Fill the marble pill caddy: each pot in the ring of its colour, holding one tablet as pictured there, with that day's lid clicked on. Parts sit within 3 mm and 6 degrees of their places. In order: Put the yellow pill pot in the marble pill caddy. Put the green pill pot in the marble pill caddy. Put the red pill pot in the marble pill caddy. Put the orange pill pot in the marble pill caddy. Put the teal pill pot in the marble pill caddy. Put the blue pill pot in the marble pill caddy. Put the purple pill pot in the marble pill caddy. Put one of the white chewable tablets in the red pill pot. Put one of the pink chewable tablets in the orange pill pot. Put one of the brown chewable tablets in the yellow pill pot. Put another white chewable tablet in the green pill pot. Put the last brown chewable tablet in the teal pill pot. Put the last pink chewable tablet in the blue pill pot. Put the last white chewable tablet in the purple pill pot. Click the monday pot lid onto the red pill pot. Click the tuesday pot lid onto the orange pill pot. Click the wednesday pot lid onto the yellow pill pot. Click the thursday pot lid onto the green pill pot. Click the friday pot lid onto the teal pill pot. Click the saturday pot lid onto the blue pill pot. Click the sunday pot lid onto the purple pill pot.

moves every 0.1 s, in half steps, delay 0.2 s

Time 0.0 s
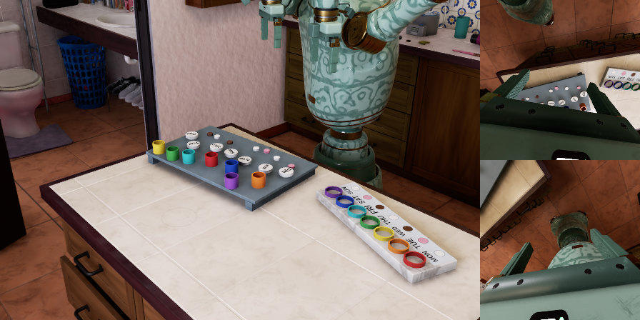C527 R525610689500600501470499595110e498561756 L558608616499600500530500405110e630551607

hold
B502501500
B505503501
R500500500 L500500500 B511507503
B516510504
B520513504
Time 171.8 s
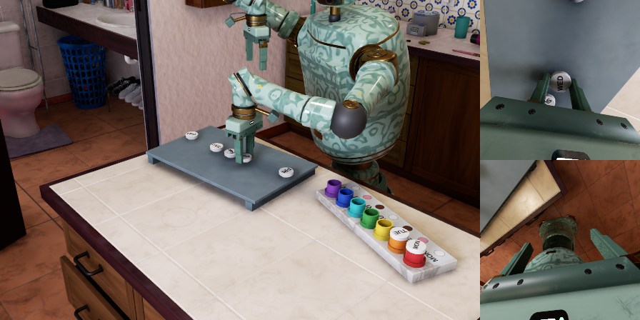C527 R513623673500600501466499594110e491573742 L501662579500600500440500420038e564619544

L573476422
L578488415
L578490415
L579490413
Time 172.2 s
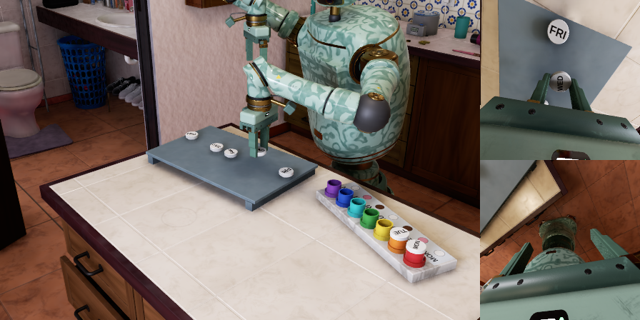C527 R513623673500600501466499594110e491573742 L513653566499600500440500420038e579614538

L579490413
L579494413
L578496415
L578498415
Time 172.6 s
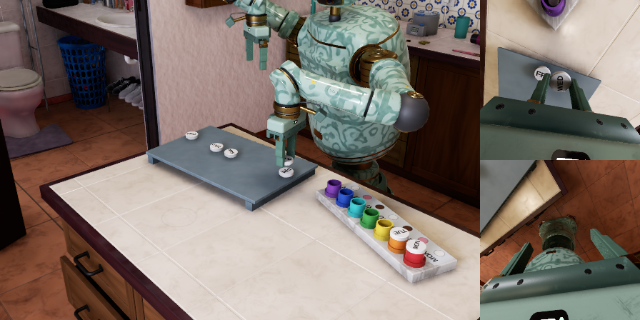C527 R513623673500600501466499594110e491573742 L530651548500600500440500420038e600612536

L579500413
L579502413
L576504414
L576504414
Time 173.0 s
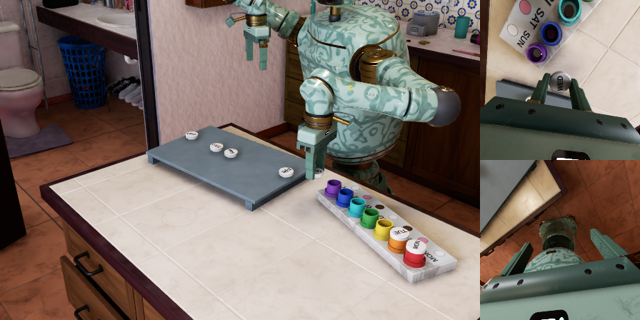C527 R513623673500600501466499594110e491573742 L547651529500600501440500420038e617609538

L575506416
L574508418
L570508423
L560506433
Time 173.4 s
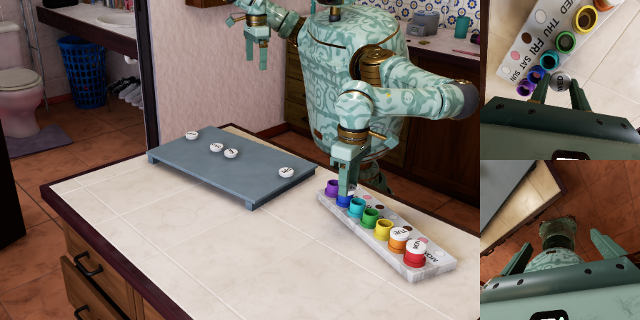C527 R513623673500600501466499594110e491573742 L563652511500600501440501420038e628607542

L550504446
L533502463
L520502476
L510500489
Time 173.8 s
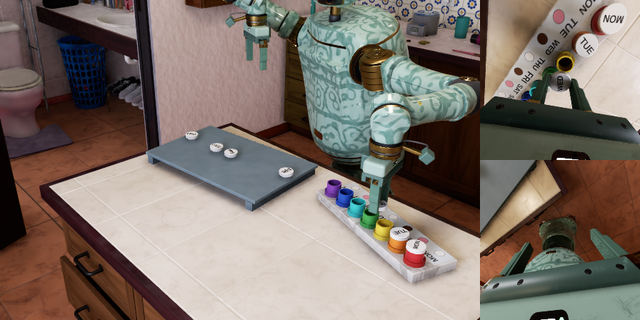C527 R513623673500600501466499594110e491573742 L577654497500600501440501420038e632606543

hold
hold
hold
hold
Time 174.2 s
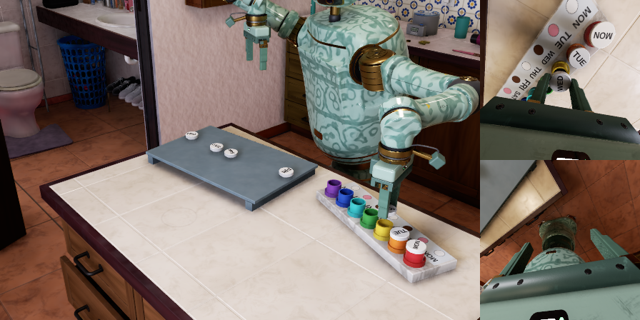C527 R513623673500600501466499594110e491573742 L579654494500600500440500420038e632606543

hold
L499500502
hold
L499498502
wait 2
L498512499e500508500
L498524499e500510500
L498528499
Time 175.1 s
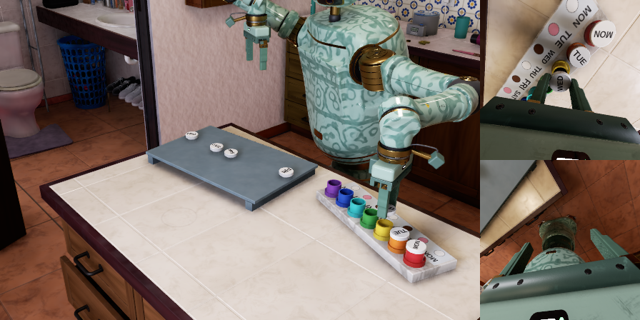C527 R513623673500600501466499594110e491573742 L579654494500600500440500420038e632606543

L500526500
L502526501
L502524501
L502520501
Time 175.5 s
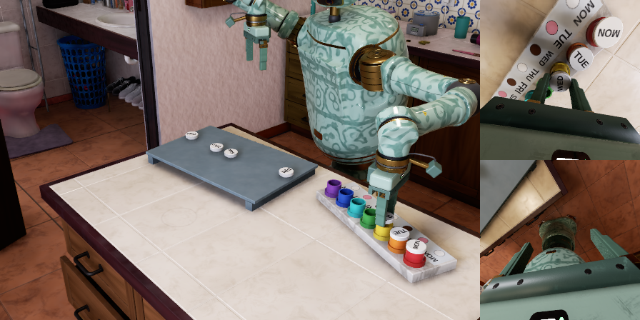C527 R513623673500600501466499594110e491573742 L579659494500600500440501420038e631607543

L500522500
L500526500
L500528500
hold
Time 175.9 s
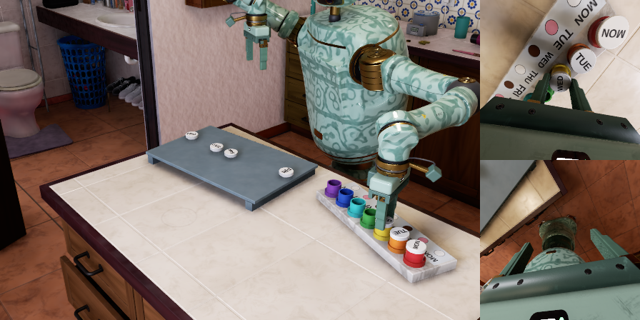C527 R513623674500600501466499594110e491573742 L579662494500600499440499420038e632607543

L500528500
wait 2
L500514500
L500502500503500499511
L500498500
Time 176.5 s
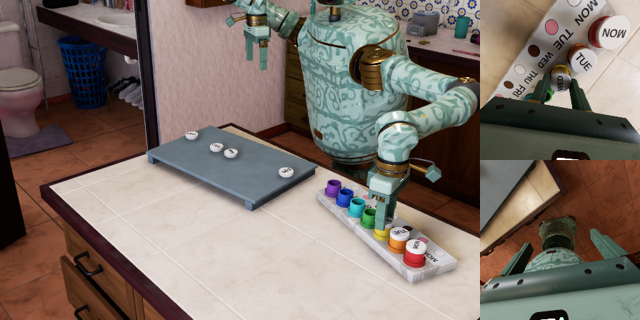C527 R513623674500600501466499594110e491573742 L579662494500600499441499420038e631607543

hold
hold
hold
hold
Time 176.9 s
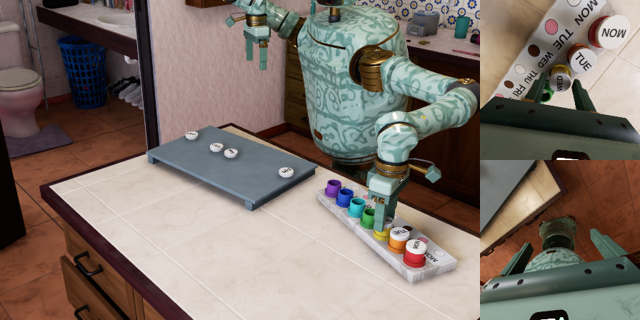C527 R513623674500600501466499594110e491573742 L579662494500600500441500420049e631607543

hold
L499482502
L494466508
L474460532
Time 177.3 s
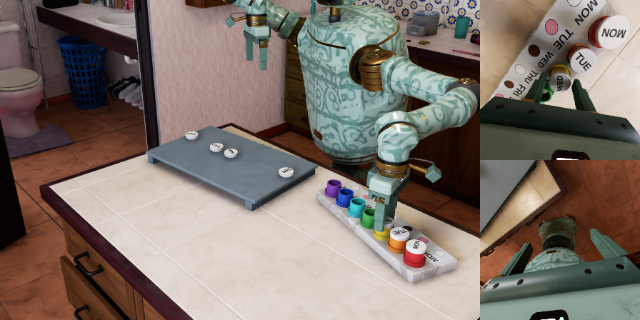C527 R513623673500600501466499594110e491573742 L579662494500600501441501420049e631607543

L450464558500500500507
L435476576
L427488583
L427496585
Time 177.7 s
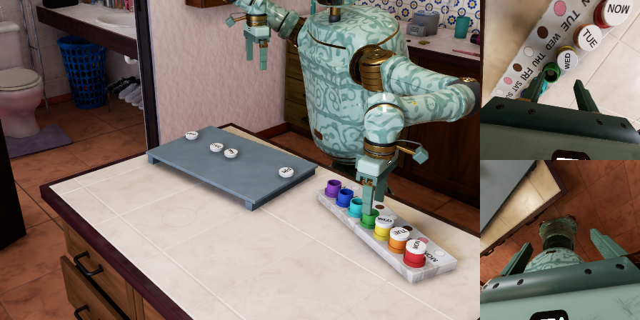C527 R513623673500600501466499594110e491573742 L571654502500600500440500420056e631606543

L426496587
L426496587
L426496587
L426496587
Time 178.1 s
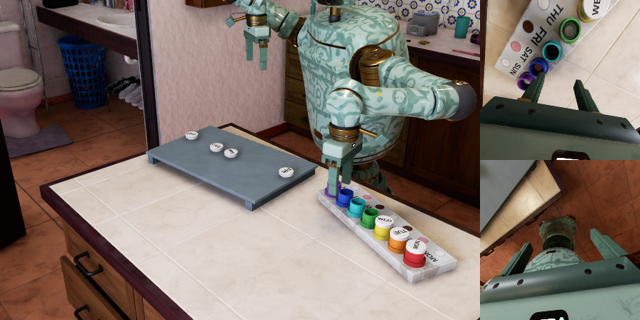C527 R513623673500600501466499594110e491573742 L555652520500600500441500420056e625607540

L426498587e431514483
L426498587
L427496585
L427500585
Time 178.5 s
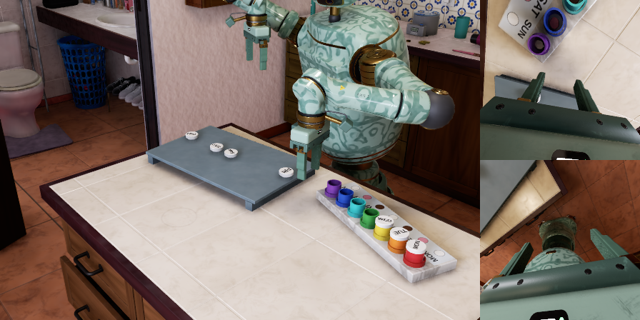C527 R513623673500600501466499594110e491573742 L539652538500600500441500420056e612611537

L425500584
L427500585
L427502585
L427502585
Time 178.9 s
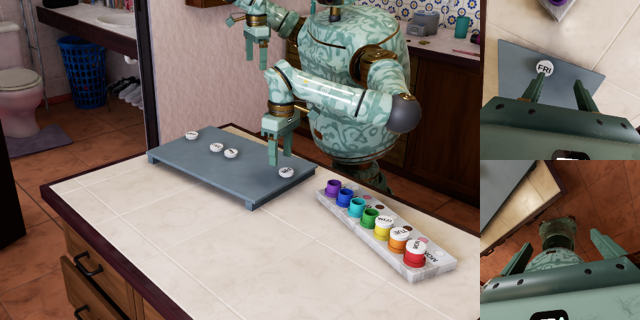C527 R513623673500600501466499594110e491573742 L522652556500600500441500420056e593613536

L425504584
L427504585
L427504585
L427506585
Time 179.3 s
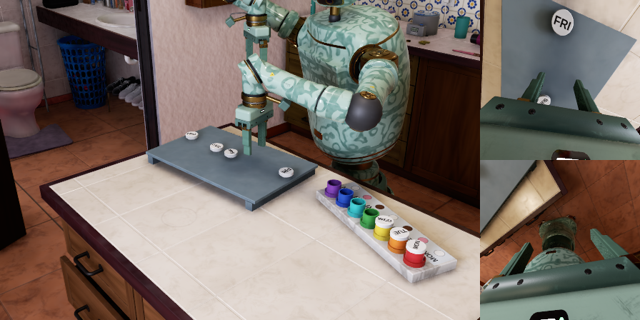C527 R513623673500600501466499594110e491573742 L506653574500600500440500420056e572613541

L425508584
L425508584e415510566
L425508584
L425508584
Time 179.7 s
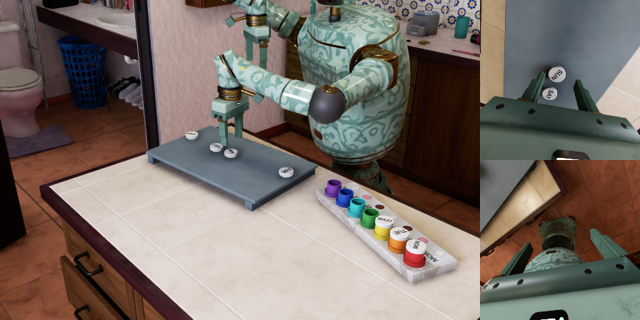C527 R513623673500600501466499594110e491573742 L492654590501600500441500420056e552613551

L425508584
L428508581
L431508576
L441506563
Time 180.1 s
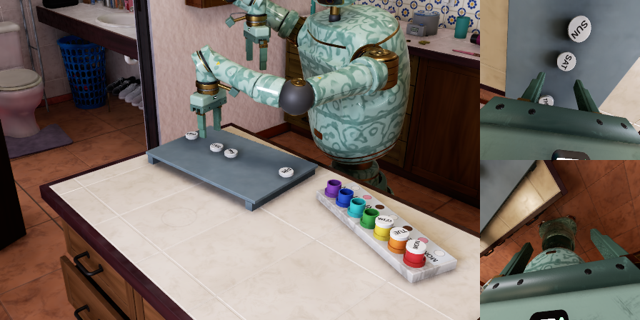C527 R513623673500600501466499594110e491572742 L474656610501600500441500420056e535614568

L454504551
L468504536
L479502521
L489502508
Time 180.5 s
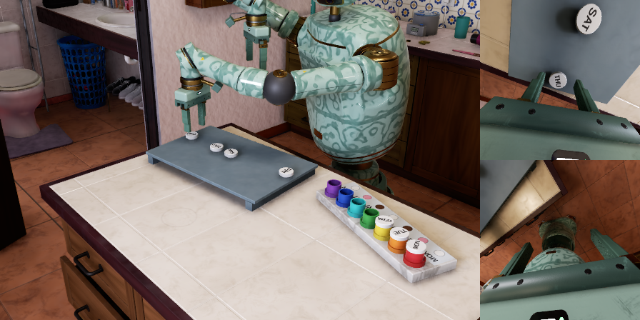C527 R513623673500600501466499594110e491572742 L463657623501600499440500420056e525614587

hold
hold
hold
hold
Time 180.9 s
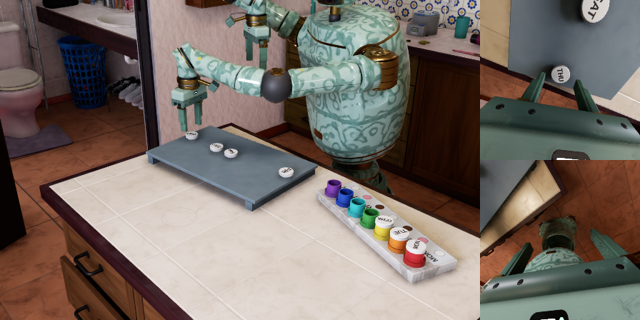C527 R513623673500600501466499594110e491573742 L461658625500600500441500420056e524614591

hold
L501498498
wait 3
L503510499
L503522499
L501530498
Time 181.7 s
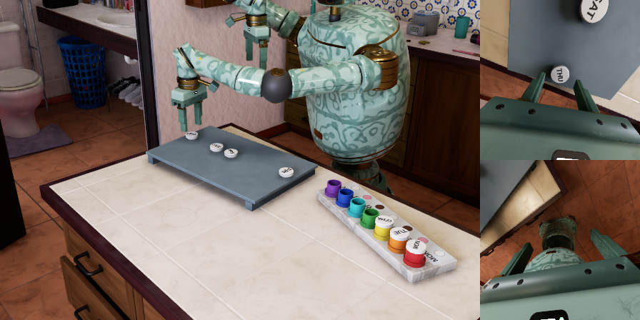C527 R513623673500600501466499594110e491573742 L461658624500600500440500420056e524614591

L500530500
L502524501
L502516501
L502508501
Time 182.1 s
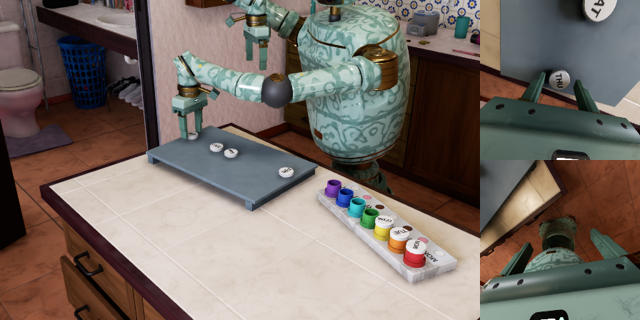C527 R513623673500600501466499594110e491573742 L461664624500600500440500420056e524617591

hold
hold
L500498500500500500478
hold
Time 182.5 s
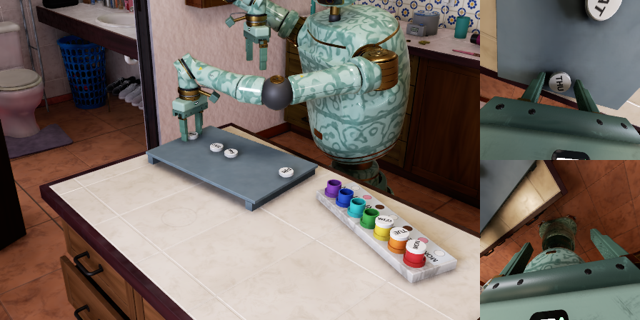C527 R513623673500600501466499594110e491573742 L461666624500600500441500420056e524619590

hold
hold
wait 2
L503482499
L507464494
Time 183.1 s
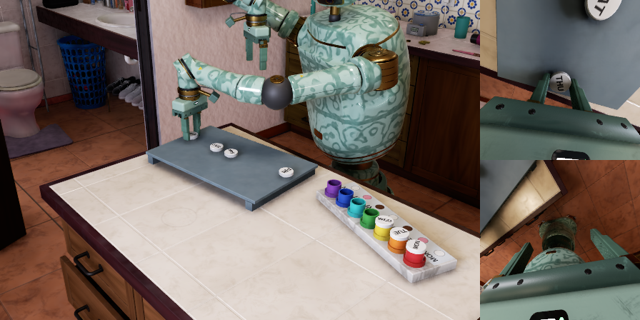C527 R513623673500600501466499594110e491573742 L461666624500600500441500420038e524619591

L526452473
L550452451
L569466429
L578482420e556500400
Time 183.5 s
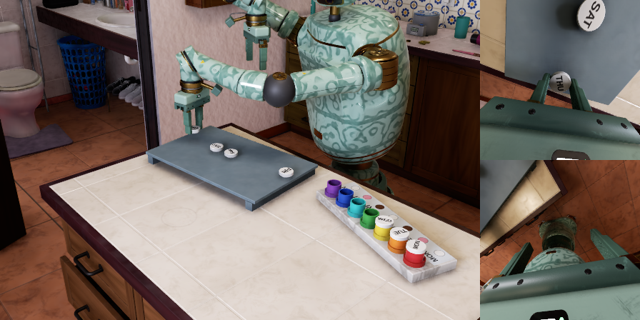C527 R513623674500600501466499594110e491573742 L464659621499600500441499420038e525615587

L581490417
L581492417
L581490417
L581490417
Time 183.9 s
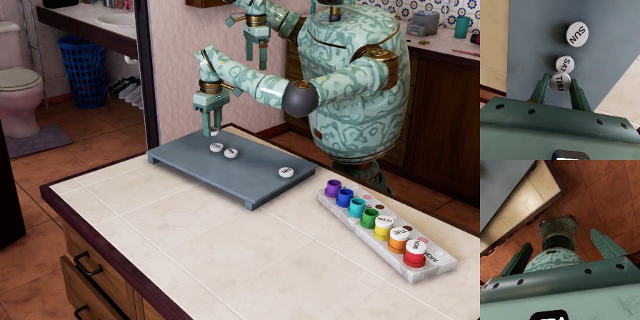C527 R513623673500600501466499594110e491573742 L480655604499600500441499420038e537614566

L581492417
L581492417e591502439
L581494417
L580494416
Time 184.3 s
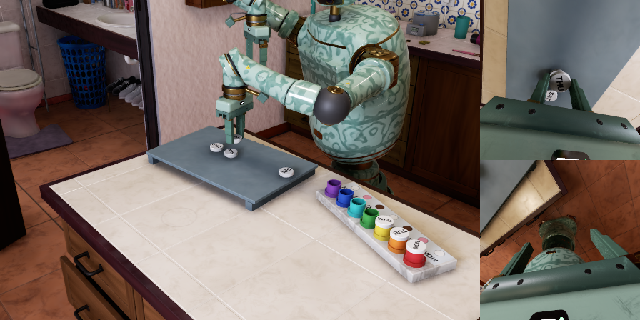C527 R513623673500600501466499594110e491573742 L497653586499600500441500420038e554613549

L580496416
L580496416
L581498417
L581498417
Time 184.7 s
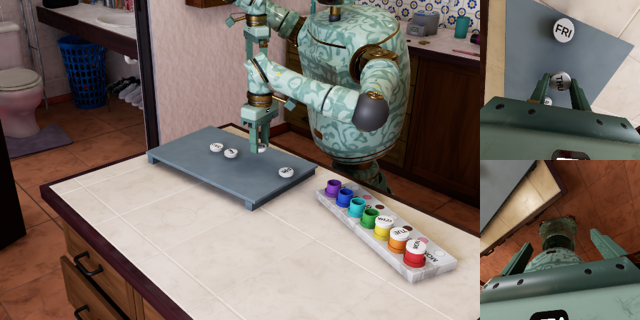C527 R513623673500600501466499594110e491573742 L513652569499600500440500420038e575613539

L580500416
L580500416
L580502416
L580502416
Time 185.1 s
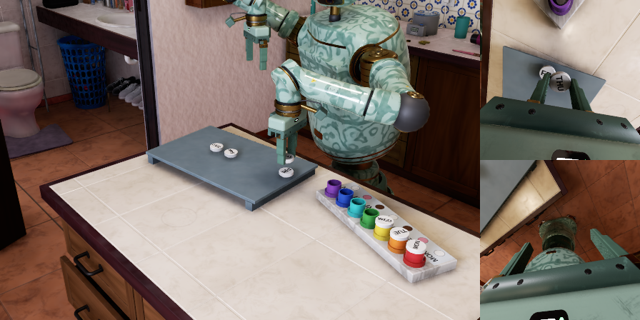C527 R513623673500600501466499594110e491573742 L531652551500600501440500420038e597612536

L577502417
L577504417
L579504418
L579504418
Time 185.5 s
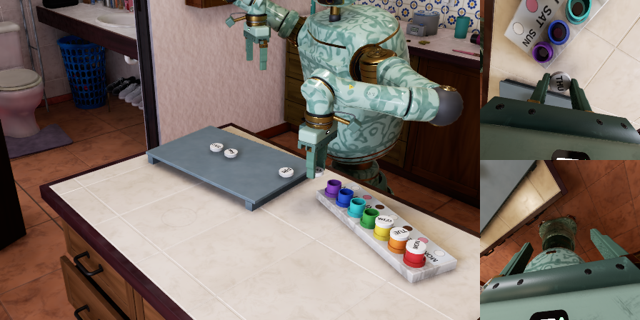C527 R513623673500600501466499594110e491573742 L545652535500600501440500420038e617609538

L575504421
L569504424
L559502435e529498514
L549502448e520504509
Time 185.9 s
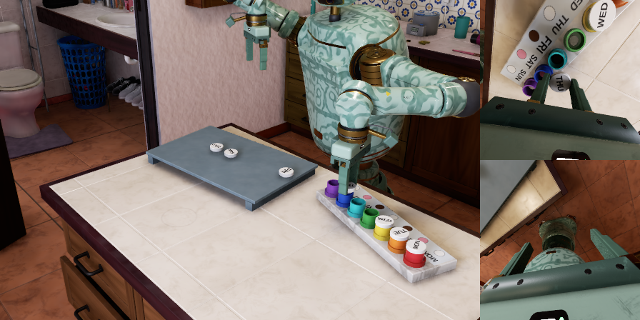C527 R513623673500600501466499594110e491573742 L564654516500600501441501420038e630606542

L535502463
L522500477
hold
L503500499
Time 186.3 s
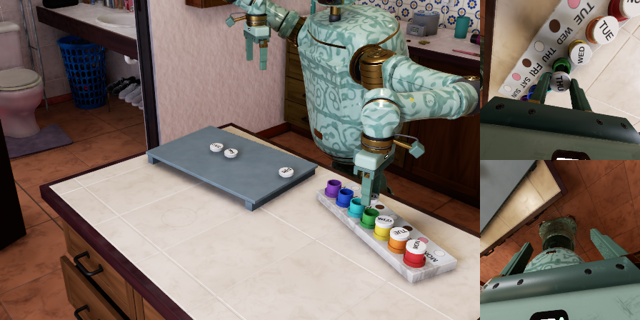C527 R513623673500600501466499594110e491573742 L573654506500600501441500420038e634606544

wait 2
L500498500
hold
L500504500
L501516498
L501526498
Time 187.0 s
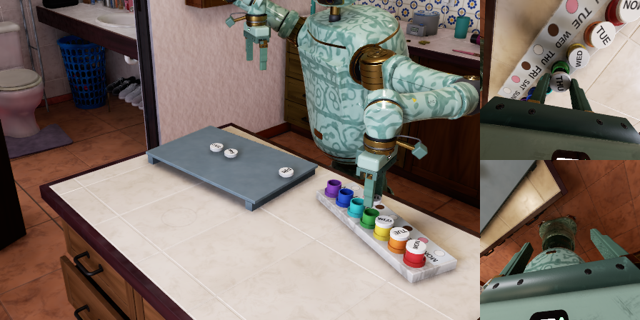C527 R513623673500600501466499594110e491573742 L574654505500600500441500420038e634606545

L498528499
L500526500
L500524500
L502520501
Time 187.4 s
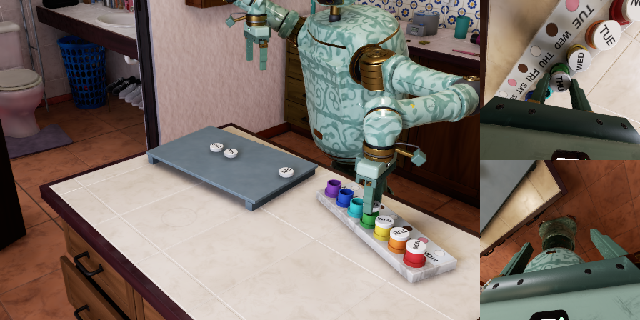C527 R513623673500600501466499594110e491573742 L574659505500600501441501420038e634606544

L502518501
L500522500
L500526500
L502528501
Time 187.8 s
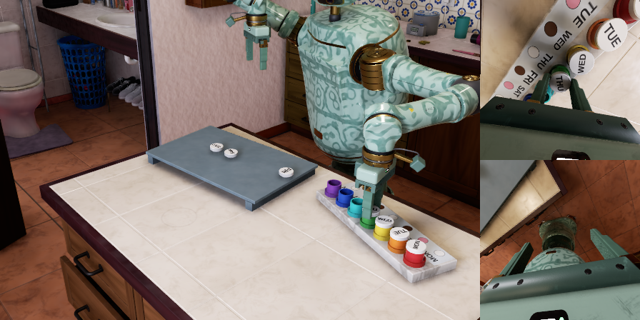C527 R513623674500600501466499594110e491572742 L574662505500600500441499420038e634606545

hold
hold
L501512498
L501500498501502498511
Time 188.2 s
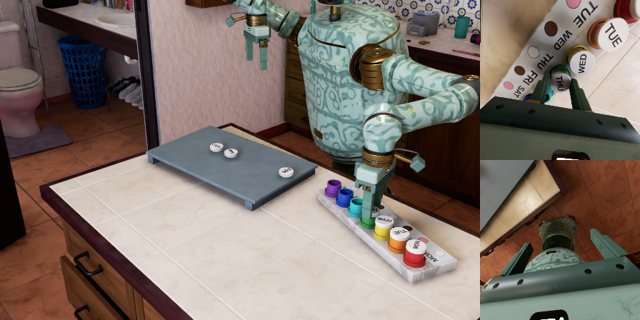C527 R513623674500600501466499594110e491573742 L574662505500600499441499419038e634606545

L500498500
L500498500
hold
hold
